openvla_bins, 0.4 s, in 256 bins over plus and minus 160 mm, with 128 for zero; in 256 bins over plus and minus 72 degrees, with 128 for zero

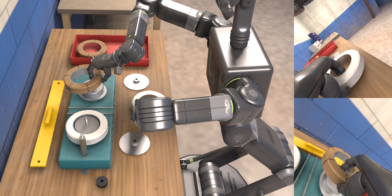R -199 -78 1373, -23 64 74, -93 -36 2, 25, tips 13 29 124, 24 68 125, 7 70 126, -10 41 57, -22 41 52. L 5 69 1442, -1 48 88, -10 87 -48, 25, tips 15 -26 124, 24 -65 125, 6 -66 125, -10 -40 59, -21 -40 53. Base. Camera 1851, 4 -73 -68

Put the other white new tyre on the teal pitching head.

145 73 141 126 128 131 26 128 128 128 128 128 128 128 128 128 127 129 127 127 129 127 118 95 101 128 119 120 26 129 124 125 128 130 127 128 131 126 127 127 127 128 127 126 128 128 128
